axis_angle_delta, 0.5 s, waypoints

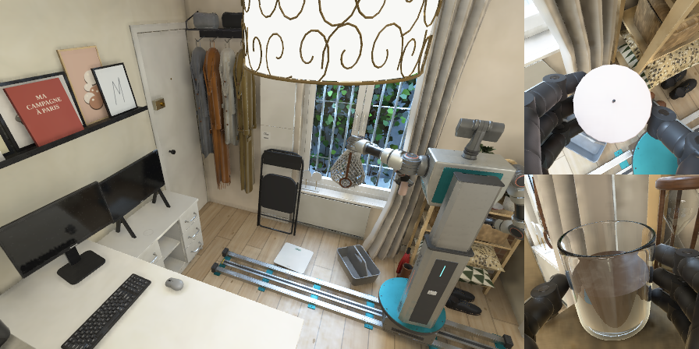R 573 -190 860, 77 63 -9, 63 -77 0, 75, tips 0 -49 145, 23 45 147, 0 45 147, -23 44 147. L 429 151 977, 49 -38 -79, -62 -79 0, 50, tips 0 33 145, 23 -28 146, 0 -34 145, -23 -28 146. Base. Camera -1475 701 2060, 83 23 -51, 26 -96 -1

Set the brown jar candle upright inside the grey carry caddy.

right position: -0.9 -0.5 0.8; rotation: -0.96 -0.24 0.11 0.5; gripper: 5.6; thumb: 0.0 3.5 -0.7; index: 0.0 -2.0 -0.2; middle: 0.0 -2.1 -0.2; ring: 0.0 -2.0 -0.2
left position: 0.0 0.0 0.1; gripper: 3.5; thumb: 0.0 -2.9 -0.9; index: 0.0 1.5 -0.4; middle: 0.0 1.7 -0.5; ring: 0.0 1.5 -0.4
base: 0.0 0.0 0.0
